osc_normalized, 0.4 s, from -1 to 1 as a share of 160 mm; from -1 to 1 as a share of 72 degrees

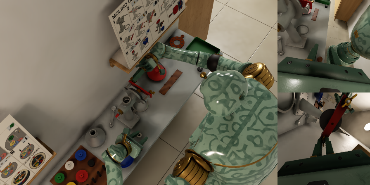R 574 -25 951, 0 100 0, -66 0 75, 12. L 371 182 934, -1 -79 -61, -100 2 0, 37. Base. Camera -13 539 2315, 34 -34 -88, -79 -62 -7

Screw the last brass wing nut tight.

[0.001, 0.001, 0.003, 0.001, 0.501, -0.001, 0.19, 0.000, 0.000, 0.000, 0.000, 0.000, 0.000, 0.33, 0.000, 0.000, 0.000]
